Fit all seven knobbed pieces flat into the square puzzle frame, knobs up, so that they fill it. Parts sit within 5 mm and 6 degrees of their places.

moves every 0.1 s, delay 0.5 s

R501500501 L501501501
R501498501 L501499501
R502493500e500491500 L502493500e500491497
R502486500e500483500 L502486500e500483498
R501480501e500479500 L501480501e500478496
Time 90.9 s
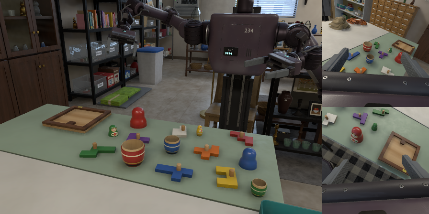C521 R456546531496573432404477481110e517508628 L579545443404514477475487596110e689584496

R501475501e499478499 L501475501e500476492
R501475501e499477499 L502476501e500476493
R501479500e500478499 L502480501e500478496
R501482500e500480500 L501482501e500480497
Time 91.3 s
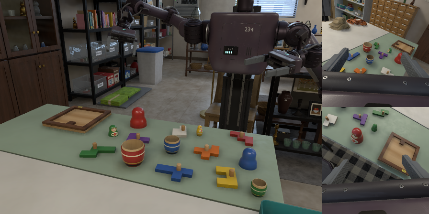C521 R456544531496573432404478481110e517507628 L579542443404514477475487596110e689582495

R502481501e500480500 L501481501e500479496
R502481501e500480500 L501482500e500479497
R501481501e500479500 L502481500e500479497
R501481501e499479499 L502481501e500479497
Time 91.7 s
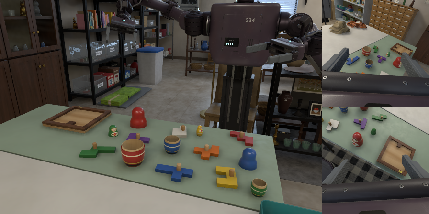C521 R456533531496573432404478481110e517497628 L579531443404514477475487596110e689573494

R501482501e499480500 L501483501e500480499
R501487500e500481500 L501488501e500482504
hold
R502500501
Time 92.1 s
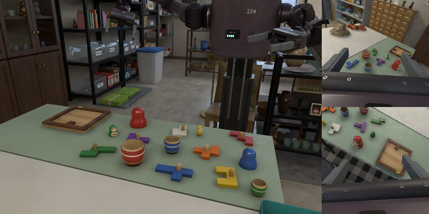C521 R456524531496573432404478481110e517489628 L579523443404514477475487596110e689564494

hold
hold
hold
hold
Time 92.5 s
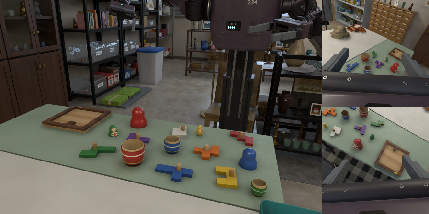C521 R456517531496573432404477481110e517480628 L579516443404514477475487596110e689555495

B500497500
B501492500
B502486500
B502481500
B503475500
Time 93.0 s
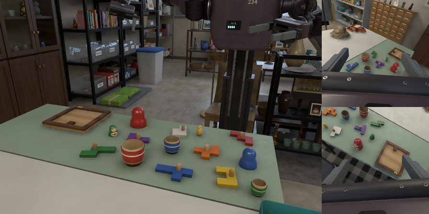C521 R456518531496573432404478481110e517480628 L579516443404514477475487596110e689555496

B504469500
B504464500
B505460500
B505455500
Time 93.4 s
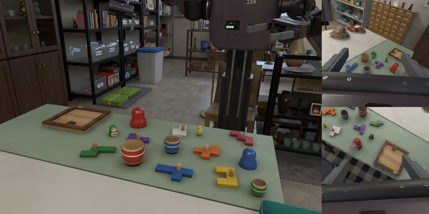C521 R454517532496573432404477481110e514480629 L577516444404514477475487596110e686555496

B506451500
B506448500
B506445500
B507442500
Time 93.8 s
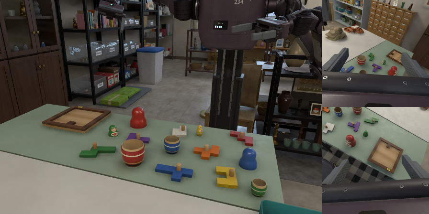C521 R440518535496573432404477481110e501480633 L563516447404514477475487596110e673555500

B507440500
B507440500
B507439501
B508438501
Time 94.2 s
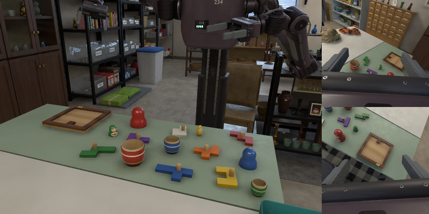C521 R416518542496573432404477481110e474480640 L539516454404514477475487596110e646555507

B507438500
B507439500
B507441500
B507442500
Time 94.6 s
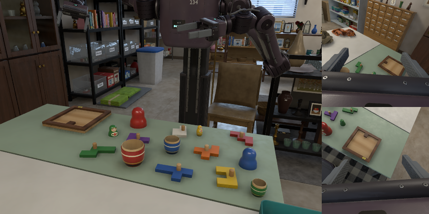C521 R394518549496573432404478481110e455480645 L517516460404514477475487596110e627555513

B507445500
B506448500
B505452500
B505456500
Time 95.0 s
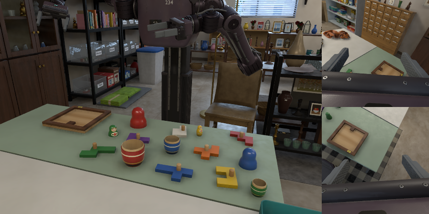C521 R367518556496573432404478481110e428480653 L490516468404514477475487596110e600555520

B505460500
B504465500
B504470500
B503475500
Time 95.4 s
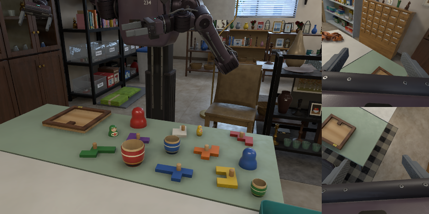C521 R340518563496573432404478481110e399480661 L463516475404514477475487596110e571555529

B502481500
B501487500
B501492500
hold
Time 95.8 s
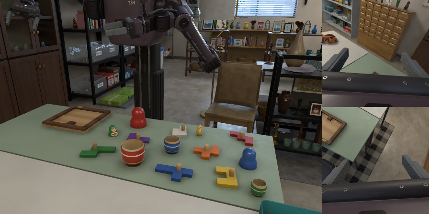C521 R325518567496573432404478481110e387480664 L448516479404514477475487596110e559555532

hold
hold
hold
hold
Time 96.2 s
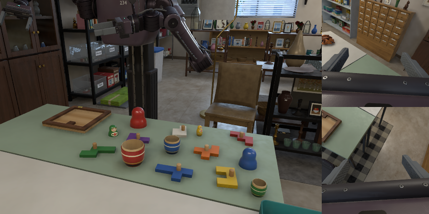C521 R316518570496573432404478481110e378480667 L439516482404514477475487596110e550555535

L508509492500496497460
L518518481501491494460
L524524475502489493460
L527527472502487492500
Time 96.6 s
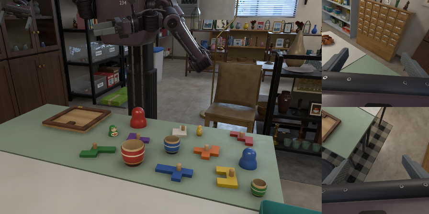C521 R316518570496573432404477481110e377480667 L439516482404514477475487596110e549555535

L529529470502486491460
L529529470503486491460
L529529470504486492463e505497502
L529529470504485492500e503498500
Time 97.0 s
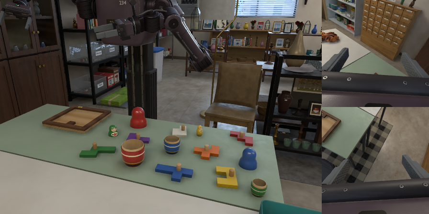C521 R316518570496573432404478481110e377480667 L442520478406519471468488594110e551554536

L529530470505485491500e504496497
L530530471505485492500
L530530471506486492500
L530531471506486492500
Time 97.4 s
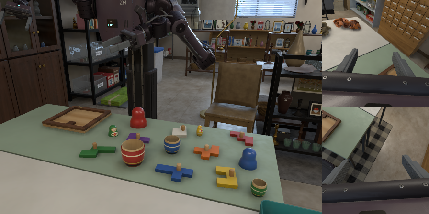C521 R316518570496573432404478481110e377480667 L455532465417532454449490585064e555552540

L530530471506485493500
L530530472507485494500e498498488
L530530472508485494500e496499485
L530531472508485494500e495498484
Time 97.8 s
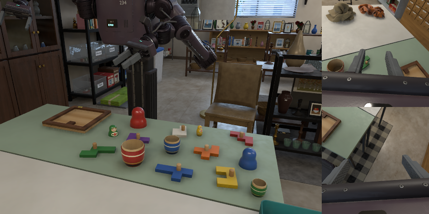C521 R316518570496573432404478481110e377479667 L467544451434545440430492571042e556551541

L531531472508484495500e494498483
L531531473508484495500e492499482
L530531474508485495500e490500480
L530531474509485496500e487500479
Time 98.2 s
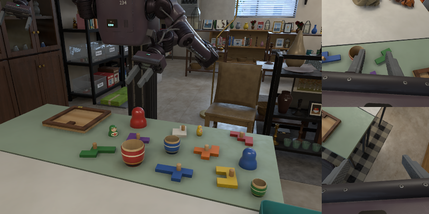C521 R316518570496573432404477481110e377480667 L480558438454558433415494553042e557550537

L530532474509485497500e484500478
L529532474509485498500
L529531474509485498500
L528529476509485499500
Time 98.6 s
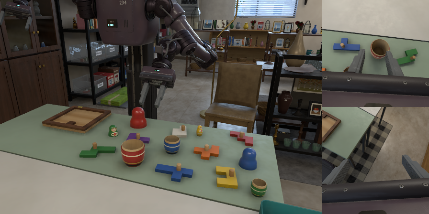C521 R316518570496573432404477481110e377480667 L493571425475569432405496531042e554549530

L523526480508487499500
L518520484506490499500
L510511492503494500500
hold
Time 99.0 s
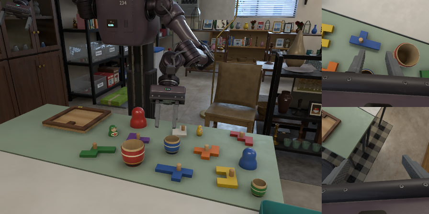C521 R316518570496573432404477481110e377480667 L506585413494579440400498507042e548549521

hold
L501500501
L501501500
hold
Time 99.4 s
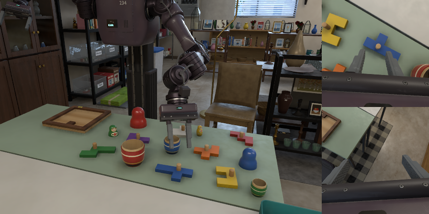C521 R316518570496573432404477481110e377480667 L517597403506586450401500488042e541547511

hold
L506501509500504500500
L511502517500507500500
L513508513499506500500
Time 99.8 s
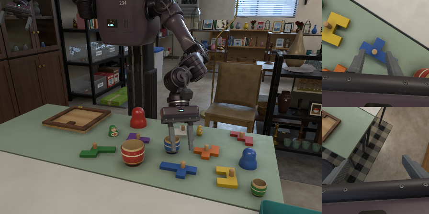C521 R316518570496573432404477481110e377480667 L518597402507587451401500486042e540547511

L510515505499504500500e505501507
L505519497
L501520492500501500500
L500517492
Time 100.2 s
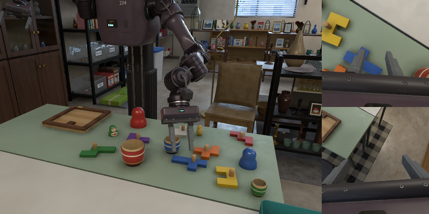C521 R316518570496573432404478481110e377480667 L518598404506587451401500488042e542547512

L501513496
L501508499500500500460
L501504501500500500460
L501502501500500500460
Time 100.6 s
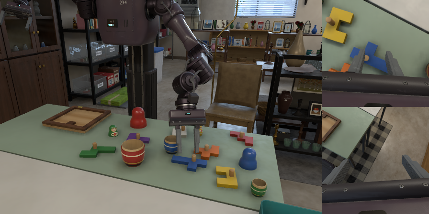C521 R316518570496573432404477481110e377479667 L523604406503586450400500495042e545547515

L501501501500500500463
hold
hold
hold
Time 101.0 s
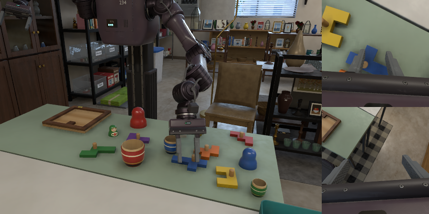C521 R316518570496573432404478481110e377479667 L523608404503586450400501495042e544547514

L500496500
L500490500
L500484500
L500481501
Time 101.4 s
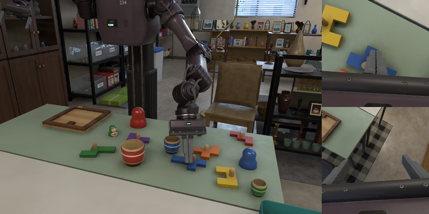C521 R316518570496573432404477481110e377479667 L523609404503586450400501496000e544547514

L501483501
L501487501
L500493501
L500498500
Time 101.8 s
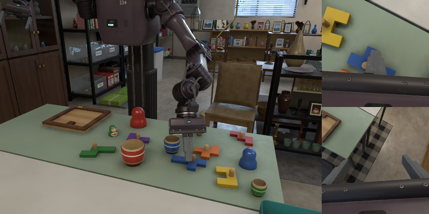C521 R316518570496573432404477481110e377479667 L523606404503586450400501495000e544546514

hold
hold
hold
hold
